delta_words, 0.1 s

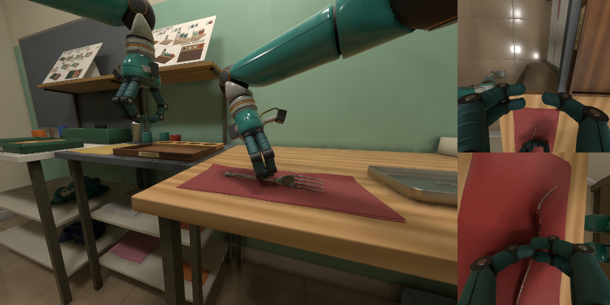R 76 108 294, 27 88 -39, -14 -36 -92, 0, tips 0 -8 129, 12 4 129, -12 6 131. L -202 -3 385, 0 100 0, 32 0 95, 22, tips 0 20 129, 12 -19 131, -12 -19 131. Base. Camera 122, 0 18 98, 100 0 0

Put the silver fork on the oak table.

R right 2 up 1 away 6 tipaway 4 cw 1t500498500i500502500m500502500 L right 0 open 1t500501500i500500500m500500500 B500500500
